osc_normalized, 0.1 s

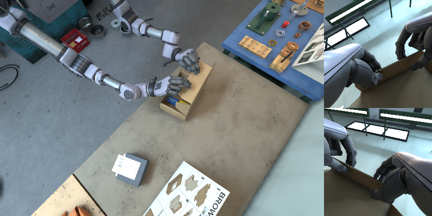R 749 6 233, 89 42 -19, 16 10 98, 28, tips 15 25 124, 22 68 125, 5 68 125, -11 40 66, -27 38 60. L 740 93 228, 93 -32 -19, -18 8 -98, 0, tips 16 -47 122, 22 -59 124, 5 -58 124, -12 -43 56, -28 -40 51. Base. Camera 866 -289 802, -24 26 -93, 81 58 -5

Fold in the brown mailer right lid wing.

[0.000, 0.000, 0.000, 0.000, 0.000, 0.000, 0.42, 0.000, 0.000, 0.000, 0.000, 0.000, 0.000, 0.000, 0.000, 0.000, 0.000, 0.000, 0.000, 0.000, 0.000, 0.000, 0.000, 0.000, 0.000, 0.000, 0.000, 0.000, 1.00, 0.000, 0.000, 0.000, 0.000, 0.000, 0.000, 0.000, 0.000, 0.000, 0.000, 0.000, 0.000, 0.000, 0.000, 0.000, 0.000, 0.000, 0.000]
